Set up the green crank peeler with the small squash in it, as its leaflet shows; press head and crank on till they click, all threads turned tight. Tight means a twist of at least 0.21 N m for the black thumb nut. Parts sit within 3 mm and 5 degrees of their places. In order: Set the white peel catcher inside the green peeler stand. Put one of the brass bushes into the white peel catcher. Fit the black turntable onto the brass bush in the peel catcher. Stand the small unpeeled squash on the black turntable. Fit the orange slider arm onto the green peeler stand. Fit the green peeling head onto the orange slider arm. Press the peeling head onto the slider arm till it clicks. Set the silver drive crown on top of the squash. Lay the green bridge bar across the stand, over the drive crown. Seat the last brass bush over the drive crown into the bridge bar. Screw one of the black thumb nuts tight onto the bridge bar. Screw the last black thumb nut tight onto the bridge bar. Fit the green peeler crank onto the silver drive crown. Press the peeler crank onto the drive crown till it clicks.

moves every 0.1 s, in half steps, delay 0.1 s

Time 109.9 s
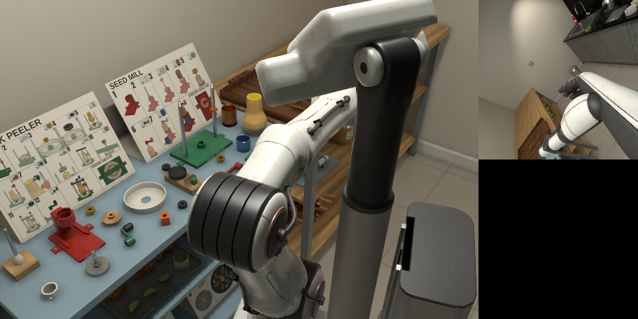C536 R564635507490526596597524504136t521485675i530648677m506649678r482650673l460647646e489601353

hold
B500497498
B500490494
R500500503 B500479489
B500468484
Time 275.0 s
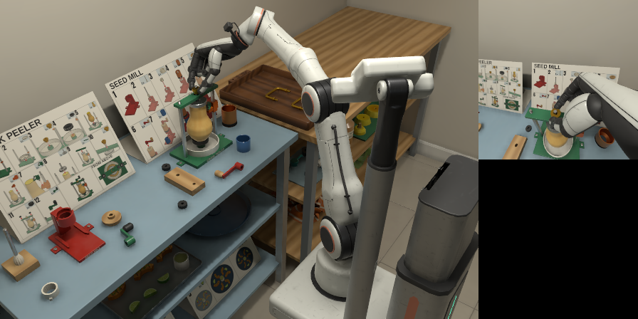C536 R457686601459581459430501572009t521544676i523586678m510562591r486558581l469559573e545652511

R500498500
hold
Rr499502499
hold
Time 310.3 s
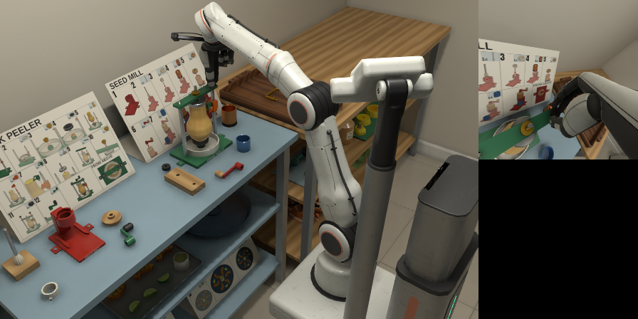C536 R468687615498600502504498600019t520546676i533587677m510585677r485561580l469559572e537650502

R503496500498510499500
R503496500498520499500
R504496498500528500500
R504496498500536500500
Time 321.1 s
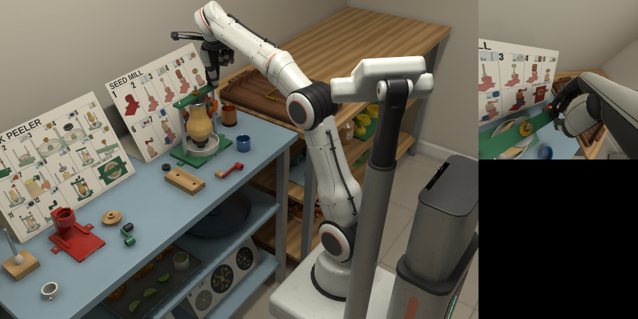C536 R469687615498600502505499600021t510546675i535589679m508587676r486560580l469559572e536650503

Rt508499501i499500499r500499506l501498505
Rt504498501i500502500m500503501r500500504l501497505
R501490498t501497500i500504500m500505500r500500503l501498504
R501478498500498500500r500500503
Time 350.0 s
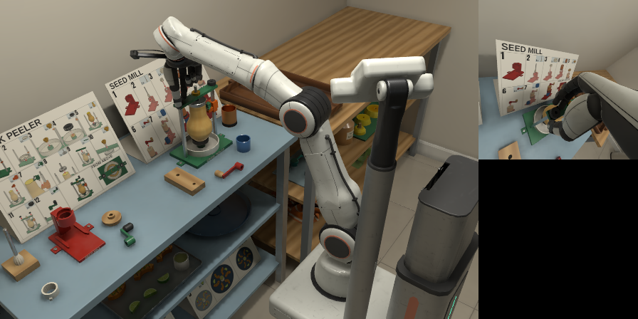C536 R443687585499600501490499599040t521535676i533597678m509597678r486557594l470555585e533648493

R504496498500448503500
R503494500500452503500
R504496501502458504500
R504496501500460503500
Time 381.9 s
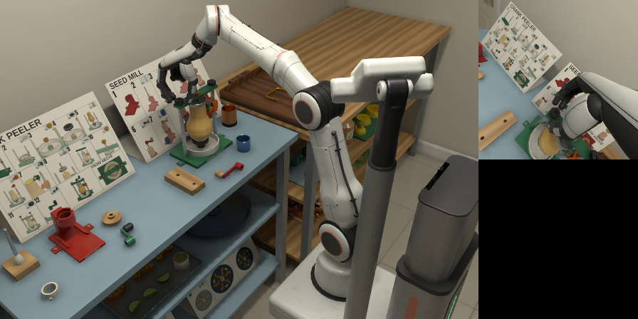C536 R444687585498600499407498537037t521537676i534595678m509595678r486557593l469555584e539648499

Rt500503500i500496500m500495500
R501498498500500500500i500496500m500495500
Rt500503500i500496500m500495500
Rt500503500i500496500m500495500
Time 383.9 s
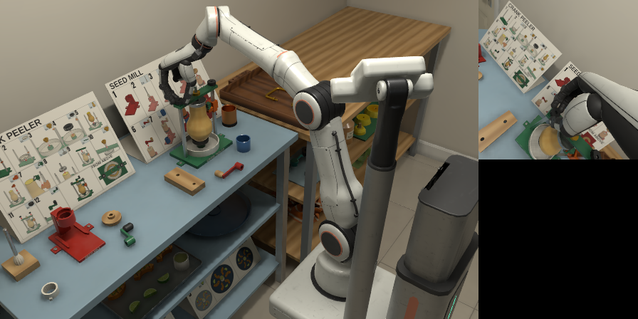C536 R443688585498600499408498540018t521546676i534585678m509585678r486558581l469559573e540648499

R504498498500542500500t503526491r499502499
R503498500501550498500t506530489i497486495m499482492r499502499
R504498501501554498500t508533487i497484494m499480490
R504498501501554498500t509532488
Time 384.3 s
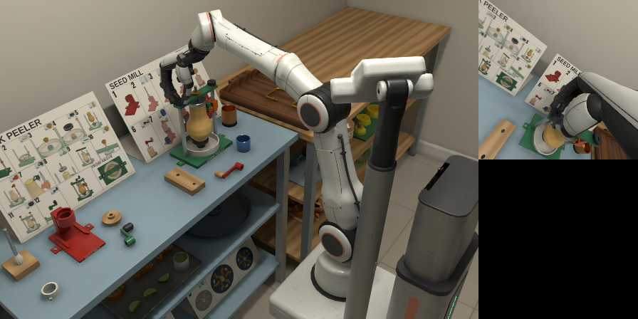C536 R443688585497600499426498567018t517546676i534584678m509587679r485560580l469559573e541646493

R506498502501552498500t511533487m499478489
R506498502500554497500t514537486i497484494m498474488
R509498502500556497500t517537485m497473487
R509498502500558497500t519537485m496471486
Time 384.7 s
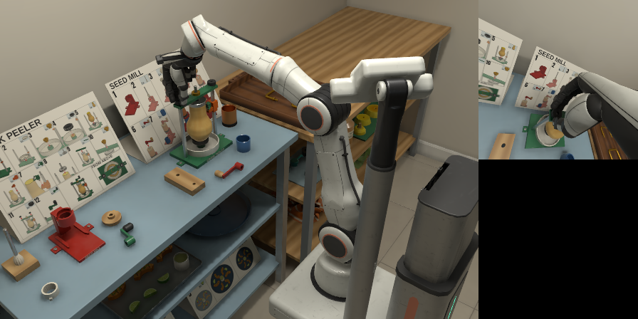C536 R442687585496600501457497590018t511547675i534582677m511591680r485561579l469559572e541646490

R510498503499558494500t521537486i497487495m496472487
R512498501498558493500t524537485i497488495m496470486
R514500501496560495500t527537485i497489495
R516500502496556495500t530537485m494467484
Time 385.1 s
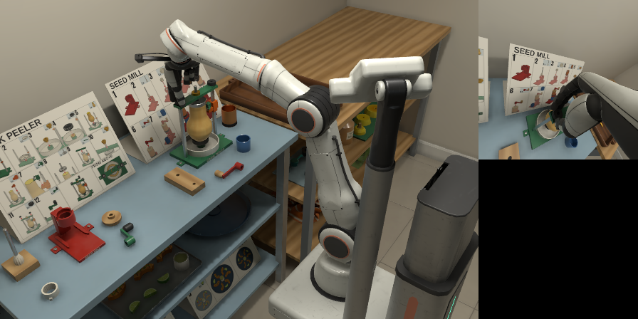C536 R441687585495600504497496600019t506548674i533579676m515596682r485561579l469559572e534648492

R517500500495546494500t519536487i497488495m493469487
R520502503494534491500
Rt496522490m494468486
R528502496495512494500
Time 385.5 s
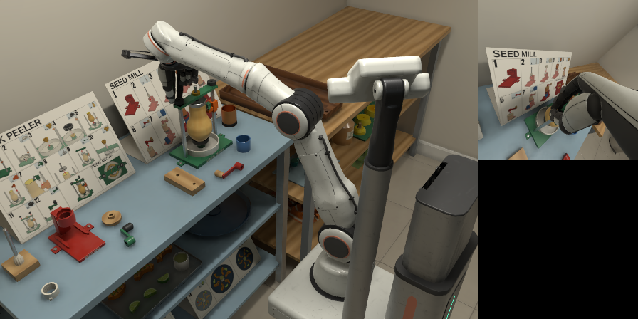C536 R440687586496600504516496599004t529561672i532576675m514595682r485561579l469559572e527650494

Rt497523490i498488496m494466485
hold
R528502496m494469486
Rt495516493i499493497m493472488r500500502l501499502
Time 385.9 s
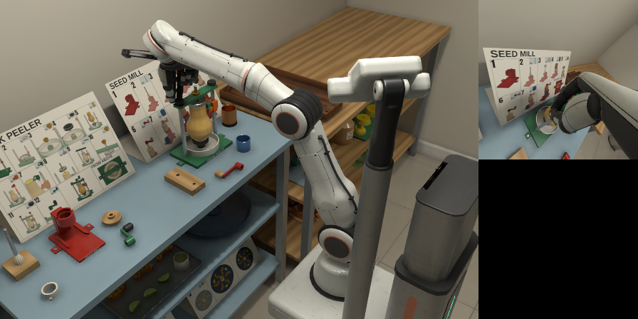C536 R440687586496600504517497598003t531561672i532577676m515595683r485561579l469559572e527651495

Rt492497500i500506500m494485492r500498506l501497504
Rt491480504i501516502m495497495r500497511l502496508
Rt490475504i501518502m495500495r500498507l501498509
Rt488473505i501512502m494498495l500499506
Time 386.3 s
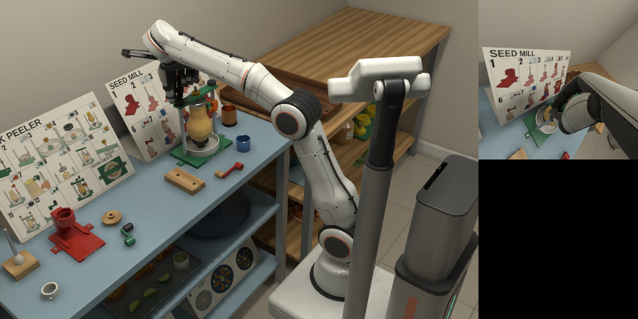C536 R441687586497600504518497598017t531556673i533587677m515600681r486558588l470556579e527651495

Rt490481502m493491494r500500503l500500504
Rt498496501m492486494
Rt501503500m492483494r500500503
Rt503506499m492481493r500500502
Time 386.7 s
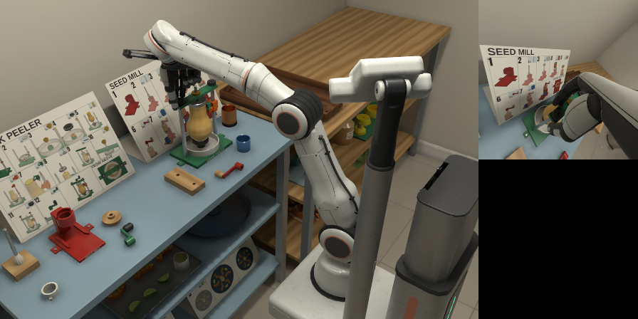C536 R442687586497600504518497598047t519532677i534595678m515607680r486558592l469555584e527651495

Rt502504500m492479493
Rt501502500m492476492
Rm493475491
Rm493473491
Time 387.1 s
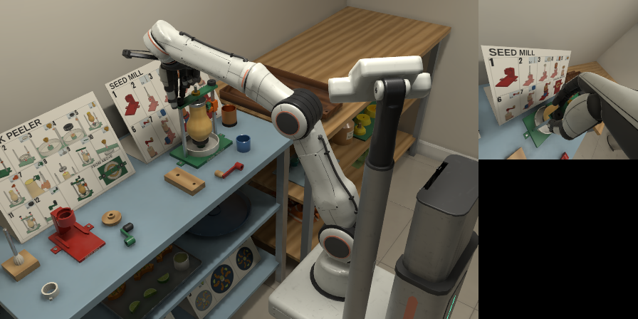C536 R441687586497600504517497599042t521538677i534595678m512606680r486558593l470555584e527651495

R522492491m493471490
R522482491498508496500m494469489
R523466492498506496500m495467487
R524448491500506497500m496466486
R510454493498504499500m501502501
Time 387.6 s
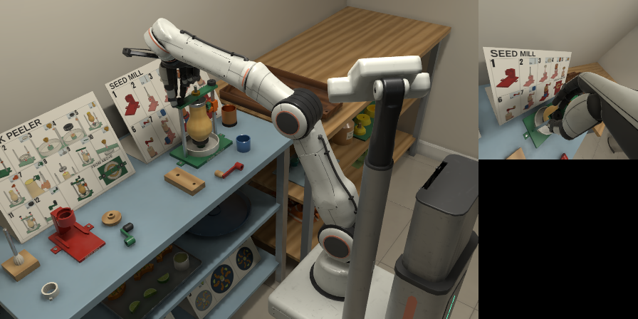C536 R442684586497600503516497599030t521538677i534595678m506583673r486558593l470555585e527651495

R497480500497500498500m501518509
R499492502m502520509
R501496498m503512505
hold
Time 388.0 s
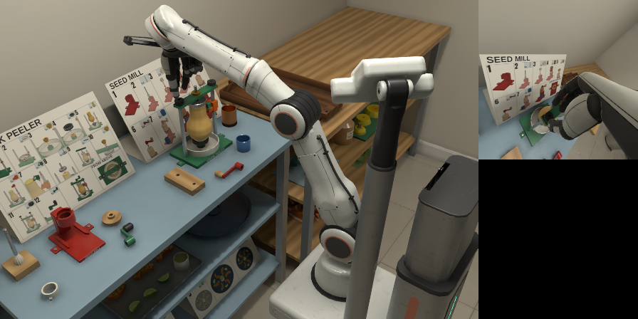C536 R444678585497600503517497599034t521538677i534595678m507590676r486558593l470555585e525652496

hold
R503502500500492500500
R503504500500480500500
R504510501500466500500
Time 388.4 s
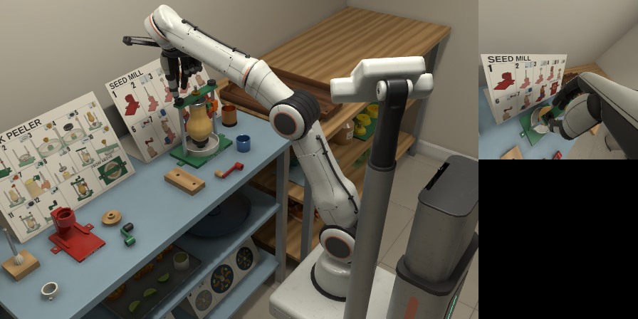C536 R443678585498600503514498599036t521538677i534595678m509595678r486558593l470555585e525652496

R504514501500456500500
R504516501499454502500
R503516500499458502500
R503522500500474503500
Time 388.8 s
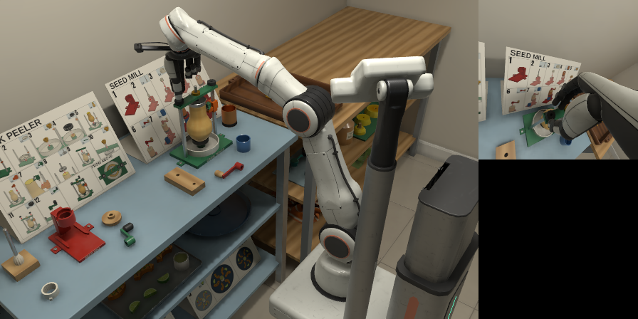C536 R444681585499600501485499599036t521538677i534595678m509595678r486558593l470555585e534648493

R503526500500488503500
R503522500
R503512500t500504500i500498500m500496500
Rt500506500i500495500m500494500
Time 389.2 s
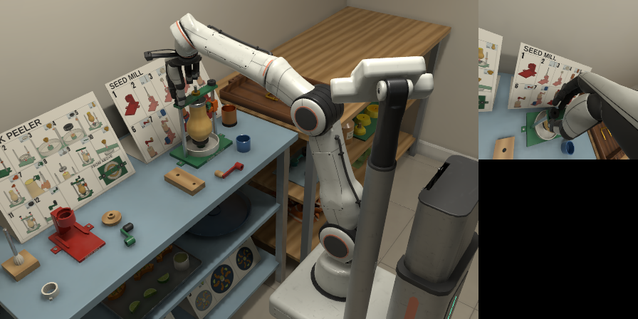C536 R444687585498600500472499596036t521538677i534595678m509595678r486558593l470555585e538647491

Rt500506500
R501500498t500505500i500495500m500494500
Rt500499500i500495500m500494500
R503500500i500495500m500494500
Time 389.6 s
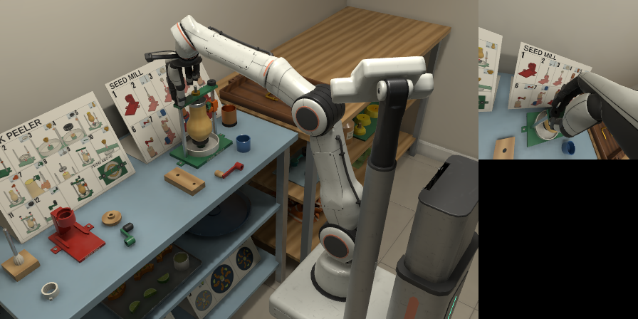C536 R444687585498600501472499596025t521543677i534590678m509589678r486558593l470555585e538646491

Ri500498500m500500499
Rt501517496i499495498m499493497r500500499l501500498
Rt503532490i498487495m499486493r500500496l501500496
Rt505542484i497481493m499480491
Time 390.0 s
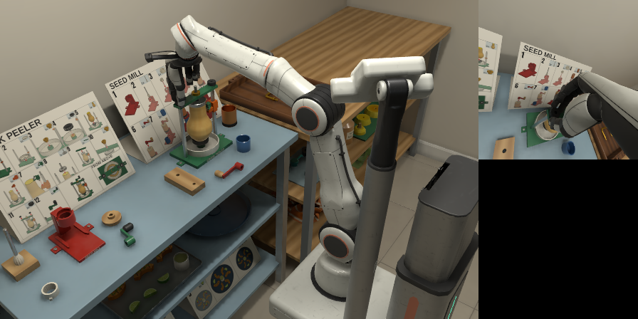C536 R444687585498600501472499596021t521544677i534587678m509586678r486558593l470555584e538646491

Rt505540484i497481493r500500496l501501496
Ri496481493r500500496l501501496
Rr500501496
Rr500501496l500501497
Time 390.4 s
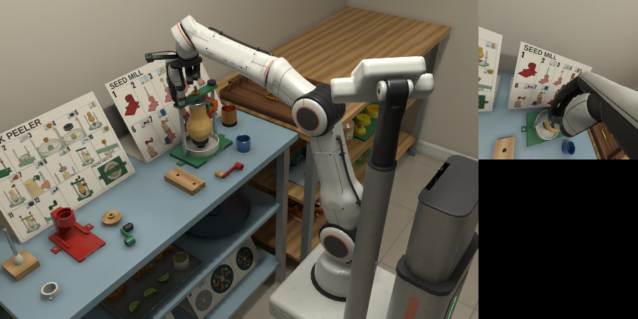C536 R444687585498600501472499596019t521546676i534586678m510585677r486557587l470556578e538646491

Rr500501496l500501497
hold
Rr499501496l500501497
hold
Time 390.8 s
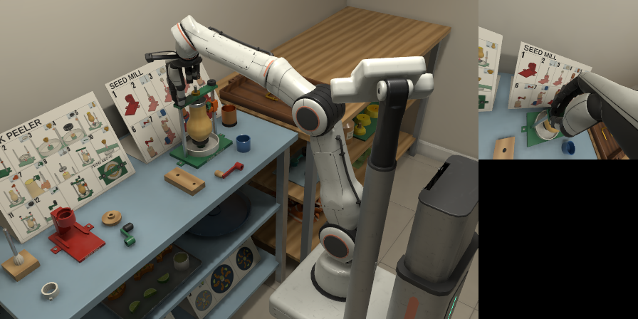C536 R444687585498600501472499596019t521546676i533586678m510585678r486558583l470558575e538646491

hold
R501498498500512500500r500502499l500501499
R501498498500524500500
R501498498500536500500
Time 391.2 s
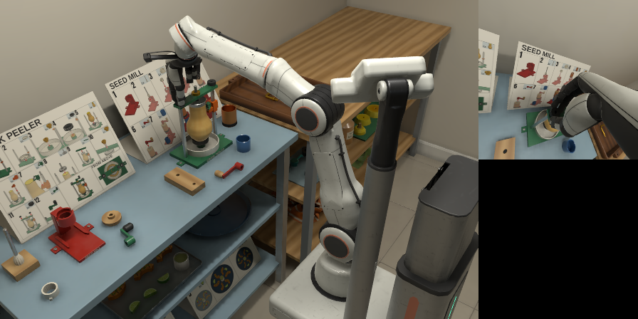C536 R444687585498600501477499597019t520546676i533586678m510586678r486560580l469559573e537647491

R501498498500544500500
R504500498500540500500t509539484m498479490r500501499
R504500498500530500500
R506500499498516499500
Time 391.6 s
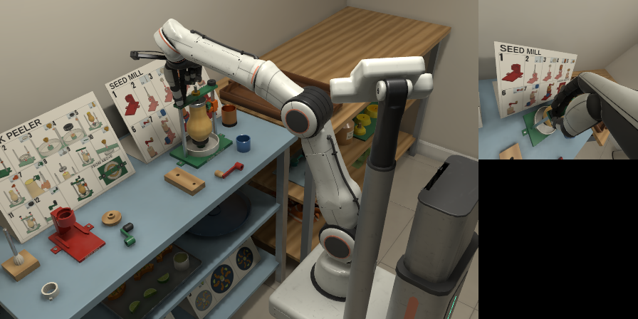C536 R443687585497600503508498600017t515547676i534585677m509586678r486561579l469559572e531649493

Rt513538485
hold
hold
R506498499498508499500t515538484
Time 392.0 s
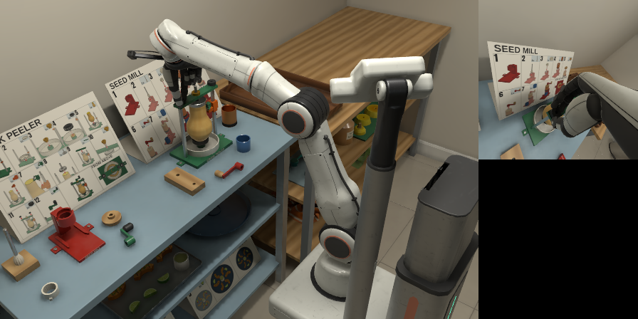C536 R443687585498600502509498600017t515547676i534585677m509586678r486561579l469559572e530650494

R506498499500516500500
R506498499499524502500
R506498499497530500500
R506498499498526499500
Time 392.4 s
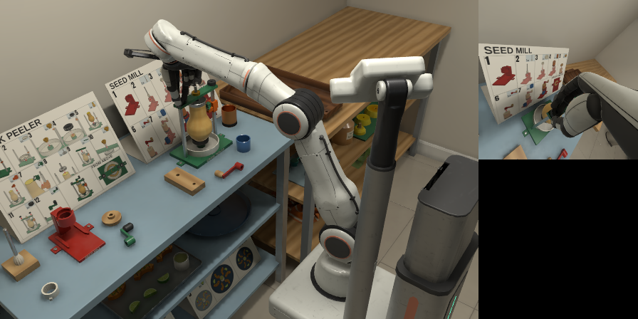C536 R443687585497600503522498598017t517548675i534584677m509586678r486561579l469559572e527651495

R506498499498520499500t515537485i496482493m499478490
hold
hold
R508498499500504500500t516537485m498477489
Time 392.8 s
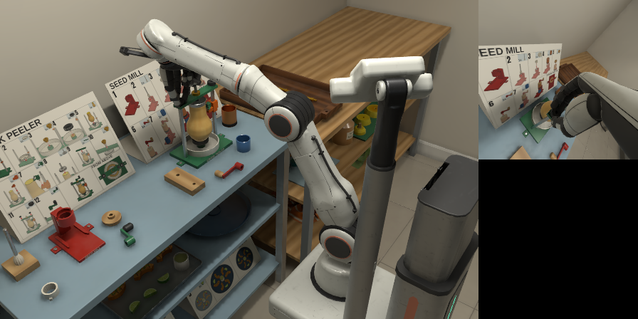C536 R443687585498600503532498595016t517548675i535584677m509587678r486561579l469559572e522654497

hold
Rt517538484
hold
R506498499497512500500
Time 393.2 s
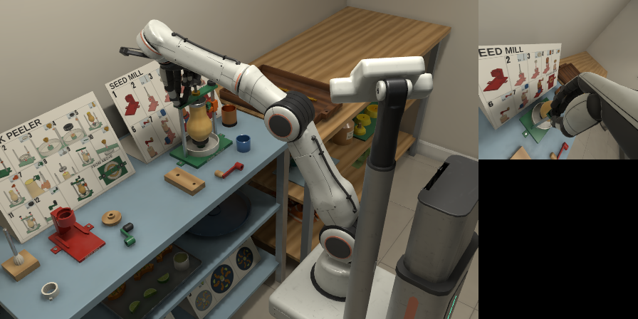C536 R443687585498600503533498594016t519548676i535584677m507585677r486561579l469559572e522654497

R506498499497524500500m500480490
R506498499500528500500
R506498499500526500500
R506498499498516499500
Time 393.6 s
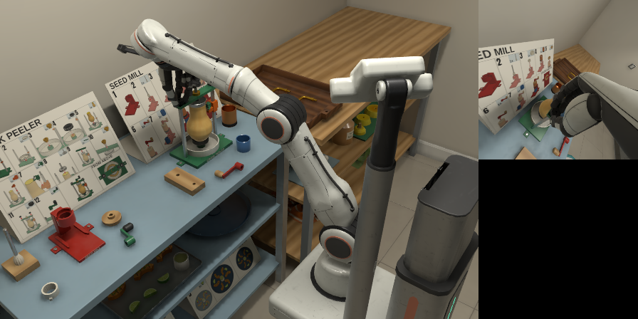C536 R443687585498600503547498588016t520548676i535585677m507585677r486561579l469559572e517657499

hold
Rt513538484i495481492
hold
Rt510529490i496485495m500484493
Rt504510498i499495499m500494498
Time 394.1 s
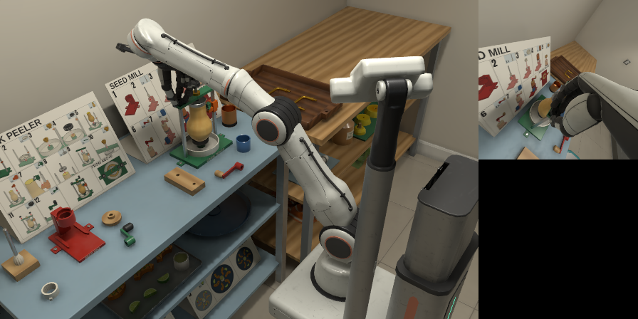C536 R443687585499600503550498587016t520547676i535585677m507585678r486561579l469559572e515659501

Rt500499500i500501500m500501500
Rt500499500i500501500m500501500
Rt501499499i499502499m500502499
R506500499500502500500t501499500i499502500m500502500
Rt501495500i499505500m500506500r500499502l500499502
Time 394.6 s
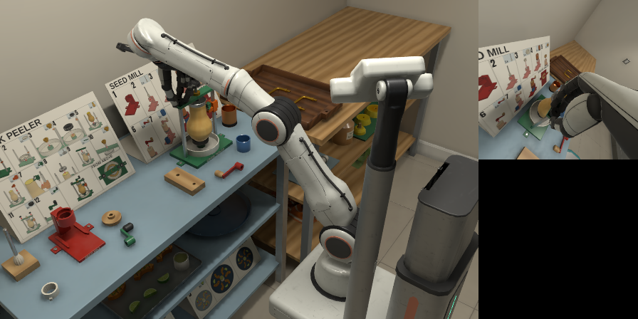C536 R443687585499600503551498586023t520544676i535588678m507588677r486561579l469559572e514659501

Rt501492500i499508500m501507500l500500504
Rt501493500i499509500r500497508l500499505
Rt500497500i499504500m501503500r500498506l501497508
Ri499500500
